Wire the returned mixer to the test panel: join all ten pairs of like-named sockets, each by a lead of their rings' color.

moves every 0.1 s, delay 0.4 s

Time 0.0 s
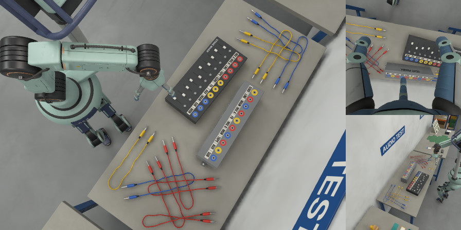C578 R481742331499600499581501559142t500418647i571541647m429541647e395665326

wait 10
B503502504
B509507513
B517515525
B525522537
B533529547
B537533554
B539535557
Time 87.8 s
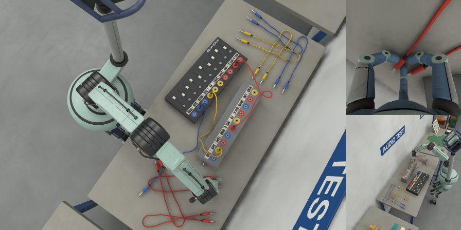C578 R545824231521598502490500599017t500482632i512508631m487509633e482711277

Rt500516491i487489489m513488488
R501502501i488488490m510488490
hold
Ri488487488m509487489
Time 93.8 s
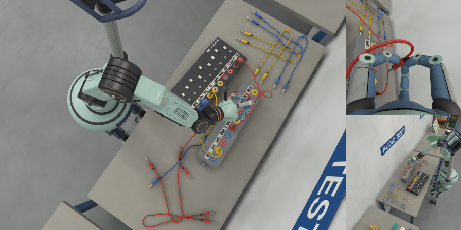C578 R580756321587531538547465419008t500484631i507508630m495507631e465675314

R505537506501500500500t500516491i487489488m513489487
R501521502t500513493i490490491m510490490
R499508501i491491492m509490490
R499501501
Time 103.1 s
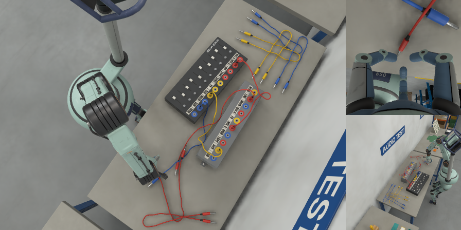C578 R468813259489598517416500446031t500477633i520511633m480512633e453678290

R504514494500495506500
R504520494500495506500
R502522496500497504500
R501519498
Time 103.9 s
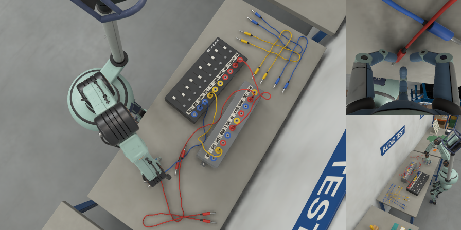C578 R469822257480596517420493441031t500477633i520511633m480512633e459685284

Ri502500503
Rt500504500i499498503m504498500
R499502501i498498502
Rt500504500i498498502m504498500
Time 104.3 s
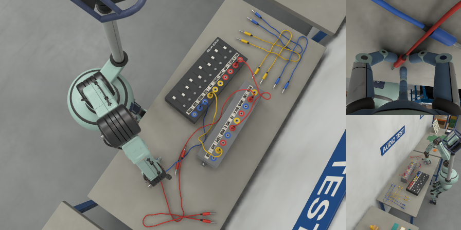C578 R469824256480597515420493441029t500477632i518511631m480512633e460687283

Rt500504500i498498502m504497500
Ri498498502m504497500
Rt500499500i502500502m501500500
Rt500504496i495496496m508496494
Rt500511493i488492491m515491488
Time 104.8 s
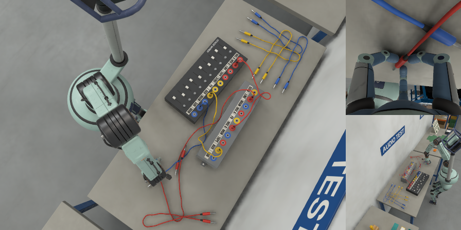C578 R469824256480597515420493441022t500481632i515509631m483510633e460687283

Rt500515490i483490486m518489484
Rt500513493i488492491m510490491
R500501500t500510494i497494498m501493498
hold
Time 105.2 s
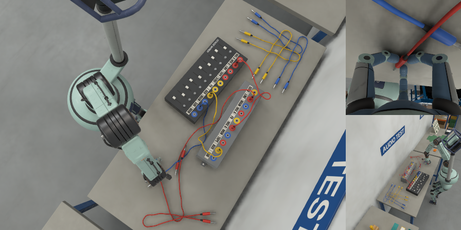C578 R469824257480597515420493441018t500482632i514508631m486509632e460687283

R500502500t500511493i495492496m502491496
Rt500512491i493490493m504489494
Rt500513491i492489491m506488492
Ri492489492
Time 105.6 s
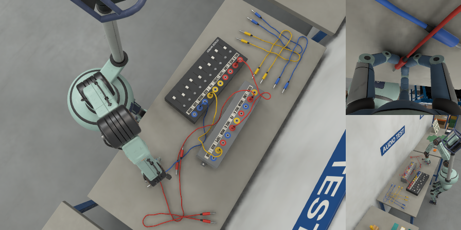C578 R469824257480597516420493441009t500483631i508507627m494508628e461687282

Rm505488493
hold
hold
hold
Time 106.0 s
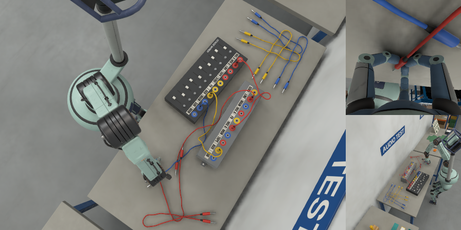C578 R469824257480597516420493441008t500484631i507507628m494507628e461687282

Rt500514491i493489493m504487494
hold
hold
hold
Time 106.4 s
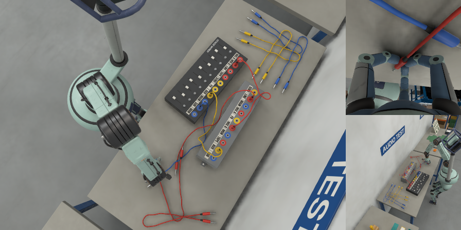C578 R469824257480597516419493441008t500483631i507507628m494507628e460687282

hold
Rt500514490i494488492m502487494
hold
hold
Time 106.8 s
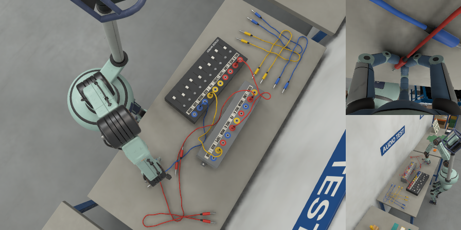C578 R469824257480597516419493441008t500483631i507507628m494507629e460687282

hold
R502483497500498500500i495488493m501487495
R505464493499495499500
R507451485496489498500t500512492i499491497m496490499
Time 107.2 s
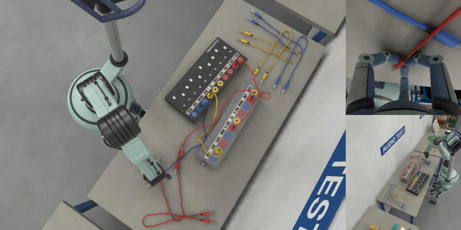C578 R469824257480597516419493441008t500483631i507507628m494507629e460687282

R509446477494482497500t500511492i501491498m495491500
R510446469493476497500t500514490i499490496m498490498
R510448464491472497500t500517487i497489494m500489496
R510450463490472498500t500518486i495488492m502488495
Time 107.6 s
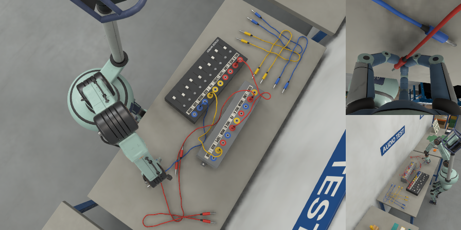C578 R470817255480597515422493438008t500483631i507506628m494506629e458683286

R510450464490472500500t500516488
R510449463489472502500i496488493m501488496
R509450464489473504500
R509449463489473506500
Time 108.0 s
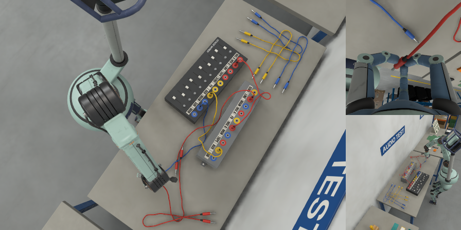C578 R475794242483599498446489416009t500482631i508506628m493506629e450674298

R509450464489475507500
R509449464489476508500
R510449463489476510500i497487494m499488497
R510450463489477511500
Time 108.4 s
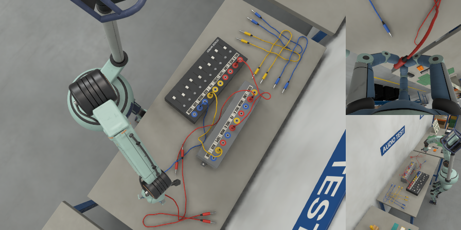C578 R479771225487596476485474404008t500482631i507506628m493506629e445670304

R510449463488478512500
R509449463488479513500
R510449463488480514500
R510450464489481516500
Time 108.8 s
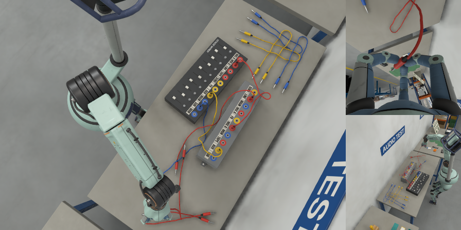C578 R484749209489590457524461411008t500482631i507506628m493506629e444669305

R511450464489481518500
R512450466488481520500
R513454471489481522500
R516463481491481525500
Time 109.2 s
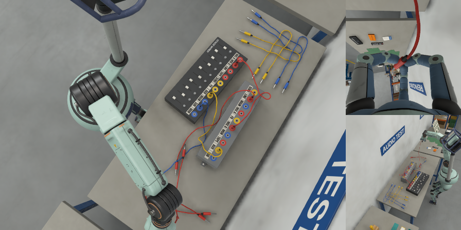C578 R488726192489579439558456432008t500482631i508506628m493506629e446671302

R518475491494481527500
R520489504498482528500
R521500514501482528500t500517487
R523509522504482528500
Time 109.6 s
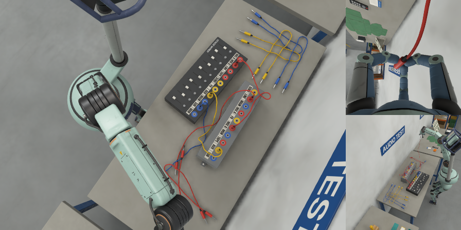C578 R494704177488565425586469459008t500482631i508506628m493506629e451676294

R523516527505483528500
R523521531506482527500t500515488i498489495m498489498
R522524534507482527500t500513490i500491497m496491499
R520525536507482527500
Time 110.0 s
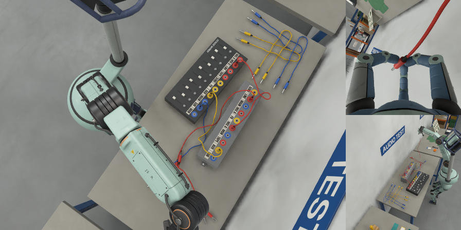C578 R502698177485556418599508487008t500482631i508506628m493506629e456678294

R520527537507482528500i501491498m496492500
R520526537507482527500t500516488i499490496m498491498
R520527537507481527500i500491496m496491499
R520527537506481527500t500515489m497491499
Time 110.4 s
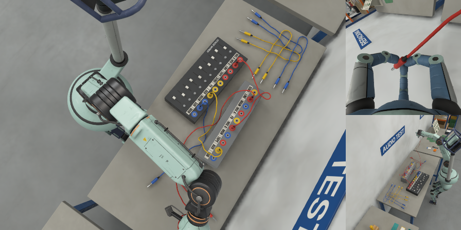C578 R512706191484556419587547515009t500482631i508506628m493506629e458676300

R520527538505480527500t500514490i500491497m496492500
R519527537505480527500
R518526536504481526500t500514489
R519526536503481526500
